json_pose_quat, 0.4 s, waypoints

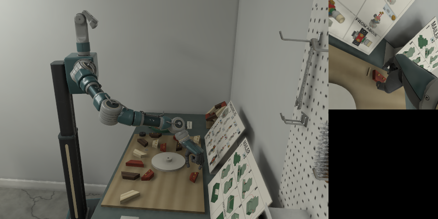R 611 -504 929, -9 -18 -98, 89 -45 0, 26, tips 15 18 124, 15 75 125, 7 44 74, -10 41 66, -21 39 60. Base. Camera 328 -1614 1648, 11 93 -35, 99 -12 0
{"arm": {"position": [0.611, -0.504, 0.929], "rotation": [0.053, 0.848, 0.521, -0.083], "gripper": 0.026, "thumb": [0.015, 0.018, 0.124], "index": [0.015, 0.075, 0.125], "middle": [0.007, 0.044, 0.074], "ring": [-0.010, 0.041, 0.066], "little": [-0.021, 0.039, 0.060]}, "base": [0.000, 0.000, 0.000]}

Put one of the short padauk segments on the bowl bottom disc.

{"arm": {"position": [0.611, -0.516, 0.913], "rotation": [0.055, 0.854, 0.510, -0.082], "little": [-0.021, 0.039, 0.059]}}
